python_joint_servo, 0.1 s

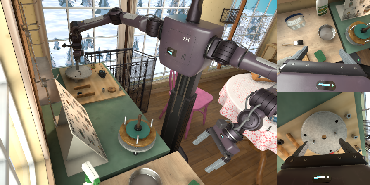R joints 92 86 -116 57 -70 13 -79, 320 -699 118, 0 0 -100, -62 -79 0, 107. L joints 119 93 -119 106 -59 13 67, 492 392 259, 44 -36 -83, -64 -77 -1, 110. Torso joints 859. Base. Camera 1032 481 836, -64 -51 -57, -67 73 11
right.servo_j([1.613, 1.508, -2.030, 0.988, -1.218, 0.228, -1.384])
right.gripper.move(0.107)
left.servo_j([2.082, 1.615, -2.075, 1.849, -1.031, 0.229, 1.175])
left.gripper.move(0.110)
torso.move(0.859)
base.move(0.000, 0.000, 0.000)

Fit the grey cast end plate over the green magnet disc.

right.servo_j([1.605, 1.508, -2.033, 0.992, -1.207, 0.232, -1.378])
